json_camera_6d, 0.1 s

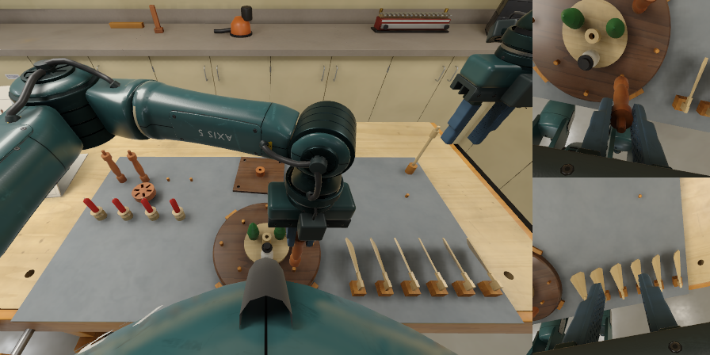R 333 -71 381, 0 68 73, 100 0 0, 36. L 58 103 384, 0 68 73, 100 1 0, 20. Base. Head 0 47. Camera 522, 0 -68 -73
{"right": {"position": [0.333, -0.071, 0.381], "rotation": [0.006, -0.733, 0.681, 1.000, 0.005, -0.005], "gripper": 0.036}, "left": {"position": [0.058, 0.103, 0.384], "rotation": [0.003, -0.734, 0.679, 1.000, 0.005, 0.001], "gripper": 0.020}, "base": [0.000, 0.000, 0.000], "head": [-0.001, 0.821]}

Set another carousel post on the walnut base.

{"right": {"position": [0.333, -0.071, 0.381], "rotation": [0.006, -0.733, 0.681, 1.000, 0.005, -0.004], "gripper": 0.036}, "left": {"position": [0.059, 0.117, 0.397], "rotation": [0.004, -0.734, 0.679, 1.000, 0.002, -0.004], "gripper": 0.000}, "base": [0.000, 0.000, 0.000], "head": [0.000, 0.821]}
